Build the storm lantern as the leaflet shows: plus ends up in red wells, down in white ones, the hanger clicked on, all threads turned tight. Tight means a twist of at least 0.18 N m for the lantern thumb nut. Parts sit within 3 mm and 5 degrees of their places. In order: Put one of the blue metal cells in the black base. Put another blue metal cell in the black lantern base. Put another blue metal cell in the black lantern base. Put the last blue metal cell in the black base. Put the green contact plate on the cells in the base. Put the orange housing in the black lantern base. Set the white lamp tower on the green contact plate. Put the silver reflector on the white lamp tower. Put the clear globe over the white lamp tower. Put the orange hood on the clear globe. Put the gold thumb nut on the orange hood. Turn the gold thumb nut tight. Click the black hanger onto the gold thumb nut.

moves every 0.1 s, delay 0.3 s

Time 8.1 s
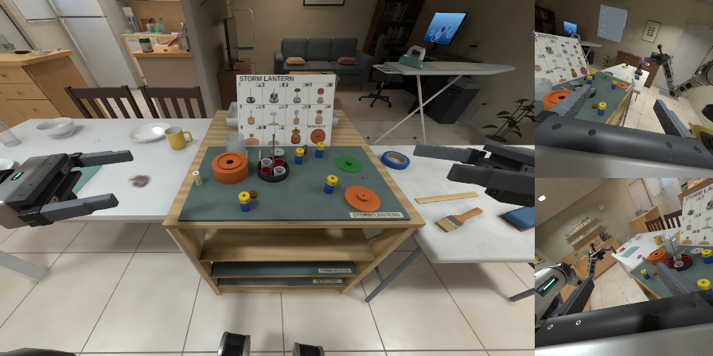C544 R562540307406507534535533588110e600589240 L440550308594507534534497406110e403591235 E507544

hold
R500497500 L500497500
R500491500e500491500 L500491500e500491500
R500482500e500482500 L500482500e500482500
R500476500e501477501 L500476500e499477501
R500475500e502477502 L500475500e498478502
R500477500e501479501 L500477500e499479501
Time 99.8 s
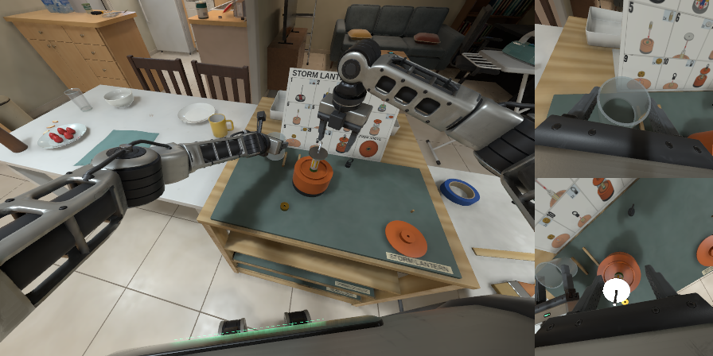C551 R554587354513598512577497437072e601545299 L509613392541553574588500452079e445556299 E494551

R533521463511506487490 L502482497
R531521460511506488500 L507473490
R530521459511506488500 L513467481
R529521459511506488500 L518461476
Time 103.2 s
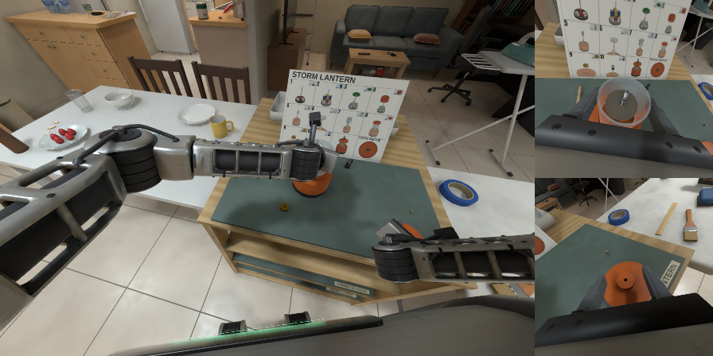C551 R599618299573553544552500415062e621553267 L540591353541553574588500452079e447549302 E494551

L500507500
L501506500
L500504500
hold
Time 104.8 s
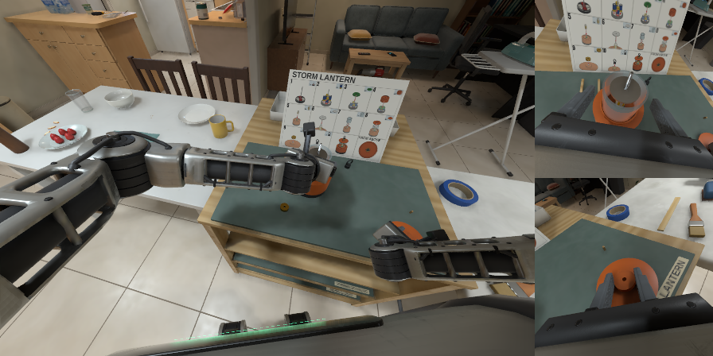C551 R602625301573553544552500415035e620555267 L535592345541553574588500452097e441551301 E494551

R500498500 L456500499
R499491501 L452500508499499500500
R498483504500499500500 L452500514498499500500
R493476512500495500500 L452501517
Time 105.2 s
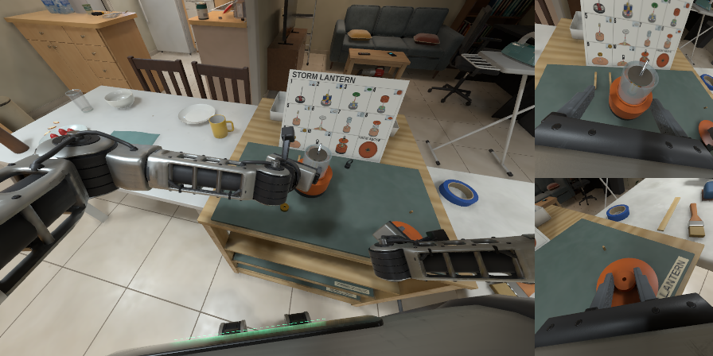C551 R602625301573553544552500415035e620555267 L522591340540554574588500453097e431550300 E494551

R487472522500492500500 L452501518499499501500
R480469531500489500500 L453501519499499501500
R477468537500487499500 L453501520499499501500
R476468539500486499500 L455501519
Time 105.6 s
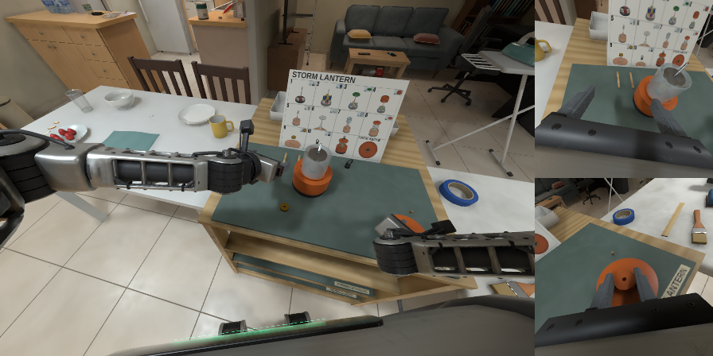C551 R598615306569553549557500418035e622551267 L498591347538555574589500454097e408545293 E494551

R476467539501486500500 L459501516499499500500
R476466538501485500500 L469501512
R476465538500485500500 L480501509
R476465537500486500500 L490500505
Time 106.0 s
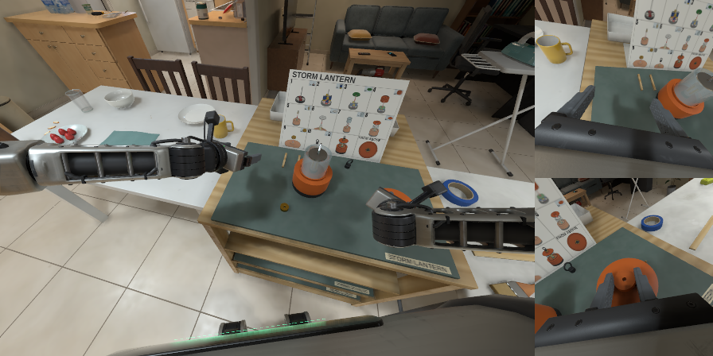C551 R588601323559553562573499431035e622548271 L479592355537557574589500455097e396540285 E494551

R475465536500486500500e497488513 L496500502
R470467534500485500500 L499500500
R464470530501484501500
R457475525501484501500
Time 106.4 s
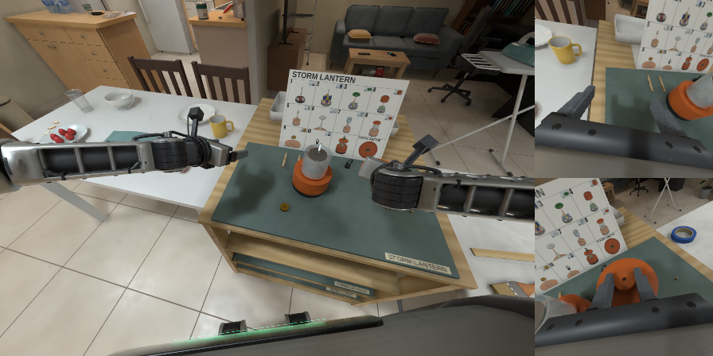C551 R578586339544553573586499449035e620543276 L473592358537557573589500455097e393538283 E494551

R452480519500484500500
R448486514500485500500
R448492509501486500500
R456498505501488500500
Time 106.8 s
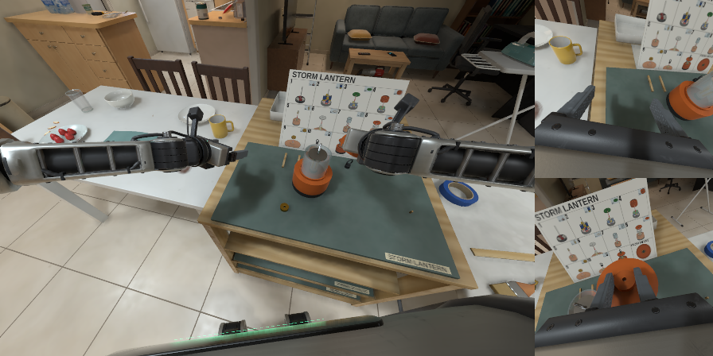C551 R559574350525553581596499470035e615542285 L473592358537557574589500455097e393538283 E494551

R468504503500491500500
R482508502500495500500
R493511500
R499509500
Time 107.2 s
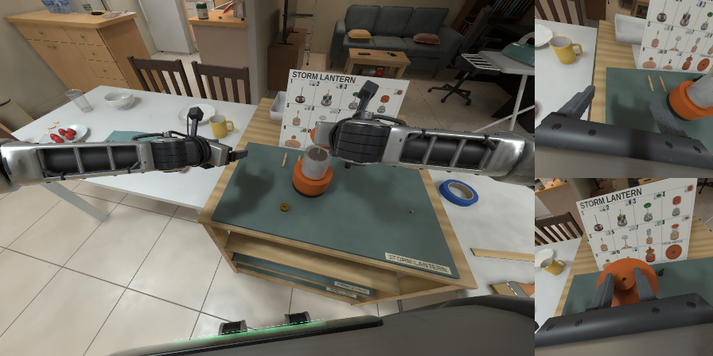C551 R541573353511552584599499488035e606545295 L473592358537557574589500455097e393538283 E494551

hold
hold
hold
hold
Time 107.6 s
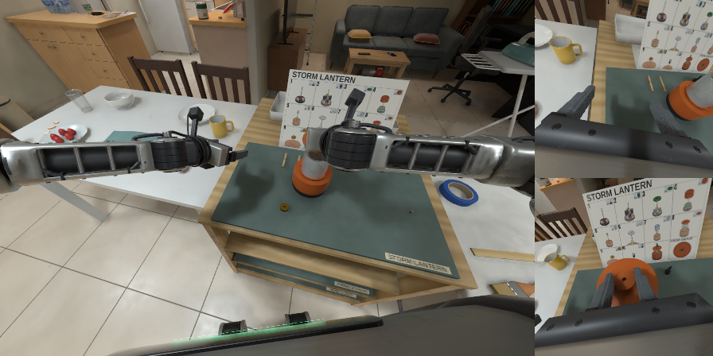C551 R539576353510552585599499489035e605547295 L473592358537557574589500455097e393538283 E494551

hold
R500500500
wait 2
R500502500
R500505500
R500507500
R500508500e501499500
R500509500
R500511500
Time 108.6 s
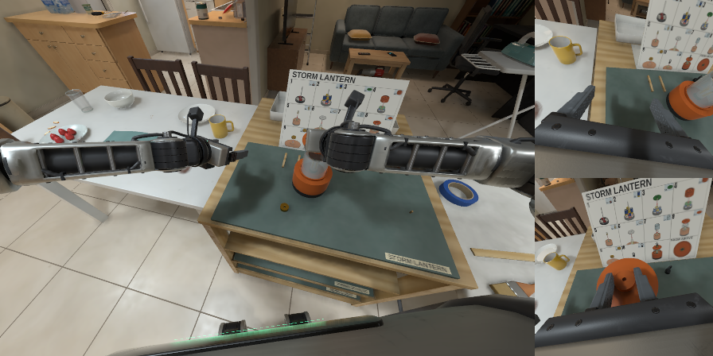C551 R539578353510552585599499489035e605548295 L473592358537557574589500455097e393538283 E494551

R500515500
R500518500
R500514500
R500510500
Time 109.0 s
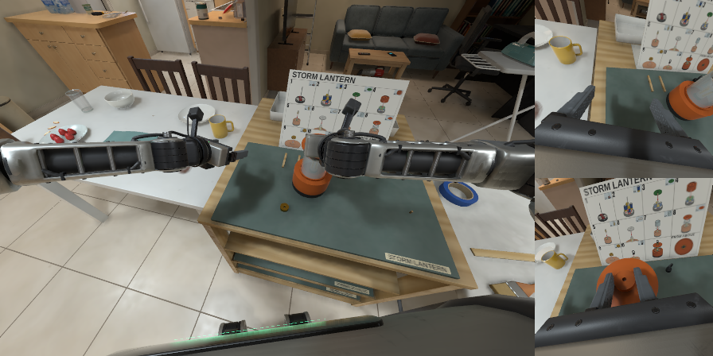C551 R539582353510552585599499489035e604549295 L473592358537557574589500455097e393538283 E494551

R500505500
R500502500
hold
hold
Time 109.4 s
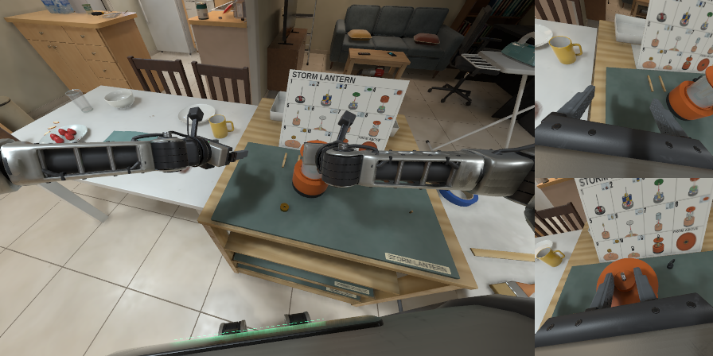C551 R539588353510552585599499489035e604551294 L473592358537557574589500455097e393538283 E494551

R500501500500500500517
R500500500
hold
R500499498
R499497492
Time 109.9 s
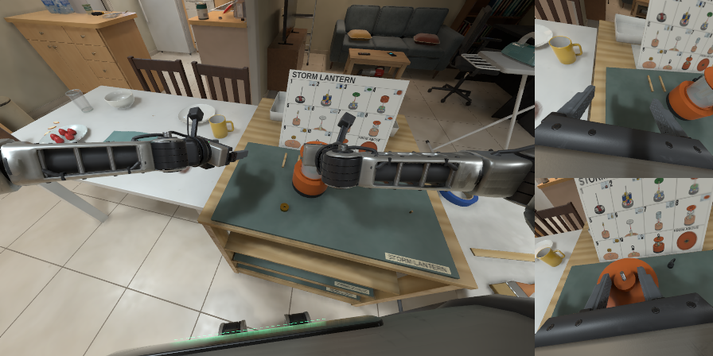C551 R539588353509552585599500489052e604551294 L473592358537557574589500455097e393538283 E494551

R498494485
R497491480499500500500 L500500500
R495490478498499500500
R488488480494498499500
